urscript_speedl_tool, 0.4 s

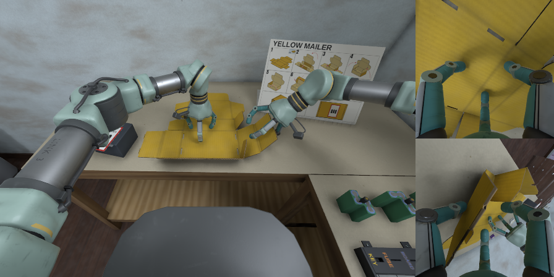R 167 439 429, -64 77 0, -77 -64 1, 68, tips 0 -44 143, 35 20 143, -35 20 143. L -29 500 494, 1 100 0, -87 1 50, 79, tips 0 48 147, 41 -24 146, -41 -23 147. Base. Head 0 48. Camera 517, 0 74 67, 100 0 0

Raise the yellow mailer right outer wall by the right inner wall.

speedl(in_tool([-0.001, 0.172, 0.061, -0.04, -0.01, 0.00]), a=5) # right
rq_move(138) # right
set_thumb([0.000, 0.003, 0.000]) # right
set_index([0.000, 0.000, 0.000]) # right
set_middle([0.000, 0.000, 0.000]) # right
speedl(in_tool([0.000, 0.000, 0.000, 0.00, 0.00, 0.00]), a=5) # left
rq_move(114) # left
set_thumb([0.000, 0.000, 0.000]) # left
set_index([0.003, 0.002, 0.002]) # left
set_middle([0.001, -0.001, -0.003]) # left
set_base([0.000, 0.000, 0.000])
set_head([0.00, 0.00])
